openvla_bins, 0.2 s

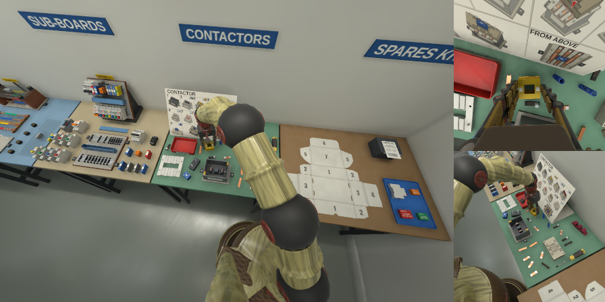R -109 -43 1006, -1 47 88, 98 -16 9, 52. Camera 928, 0 -47 -88

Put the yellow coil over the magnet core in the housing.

134 137 96 129 108 90 91
